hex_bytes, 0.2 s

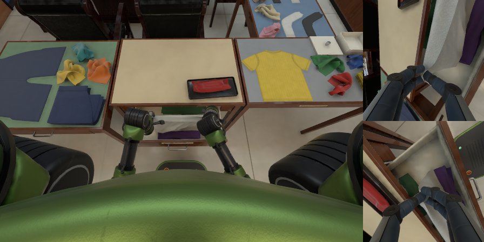R 140 766 317, 0 97 24, -42 22 -88, 0, tips 0 -4 143, 12 3 144, -12 8 146. L -163 735 307, 0 76 65, 9 65 -75, 0, tips 0 5 146, 12 -6 148, -12 -4 147. Base. Head 0 69. Camera 1638, 0 93 36, 100 0 0

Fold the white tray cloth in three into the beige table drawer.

7D67A6858800800800FEC8008008008008008008008008008067CE86F7D47FD801FF6800800800800800800800800800800800800800800
